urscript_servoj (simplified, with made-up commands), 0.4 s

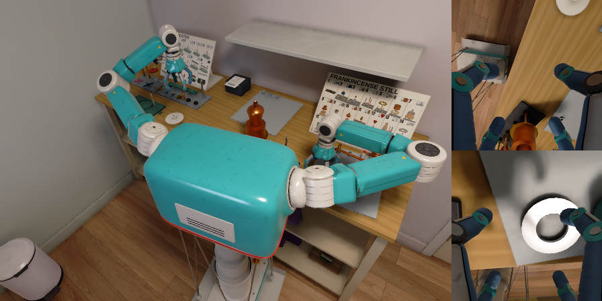R joints 67 72 -66 132 -92 86 45, 342 -264 948, -1 -1 -100, -88 -48 1, 96, tips 0 -55 123, 54 0 124, 0 55 123, -54 0 123. L joints 80 83 -44 104 -70 115 100, 394 382 1177, 0 0 -100, 57 82 0, 80, tips 0 47 123, 47 0 123, 0 -46 123, -47 0 123. Torso joints 452. Base. Camera -469 -287 1798, 63 35 -70, 41 -91 -8
right: servoj([1.1767, 1.2648, -1.1501, 2.2973, -1.6103, 1.5009, 0.7837])
right: rq_move(61)
right: set_thumb([0.000, -0.055, 0.123])
right: set_index([0.054, 0.000, 0.124])
right: set_middle([0.000, 0.055, 0.123])
right: set_ring([-0.054, 0.000, 0.123])
left: servoj([1.4025, 1.4568, -0.7632, 1.8068, -1.2283, 2.0084, 1.7465])
left: rq_move(94)
left: set_thumb([0.000, 0.047, 0.123])
left: set_index([0.047, 0.000, 0.123])
left: set_middle([0.000, -0.046, 0.123])
left: set_ring([-0.047, 0.000, 0.123])
set_torso([0.452])
set_base([0.000, 0.000, 0.0000])

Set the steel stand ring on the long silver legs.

right: servoj([1.0546, 1.3757, -1.2041, 2.3334, -1.7210, 1.3816, 0.6816])
right: set_index([0.055, 0.000, 0.123])
right: set_middle([0.000, 0.056, 0.123])
right: set_ring([-0.055, 0.000, 0.123])
left: servoj([1.4065, 1.4564, -0.7623, 1.8043, -1.2275, 2.0125, 1.7467])
left: rq_move(93)
left: set_middle([0.000, -0.047, 0.123])
left: set_ring([-0.046, 0.000, 0.123])
set_torso([0.450])
set_base([0.000, 0.000, 0.0002])
